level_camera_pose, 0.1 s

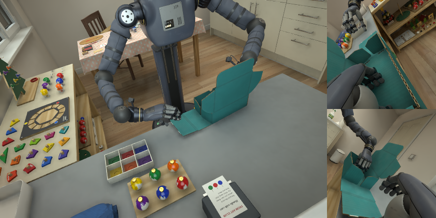R -63 576 593, 60 80 5, 80 -60 7, 63, tips 15 8 125, 21 85 126, 4 86 125, -12 86 121, -28 88 109. L 215 633 732, 0 100 -1, 87 0 50, 50, tips 15 -14 125, 21 -79 125, 4 -79 125, -13 -80 121, -28 -82 109. Base. Camera 1410, -12 65 75, 98 17 0
R484644398560580505580440507063t500500500i500500500m500500500r500500500l500500500 L554658433500600499587500550050t500500500i500500500m500500500r500500500l500500500 B500500500

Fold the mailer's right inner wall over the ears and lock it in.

R487651398560580508579440509062m500499500l500499499 L554662434498600499587502549048t500497500i500499500m500501500
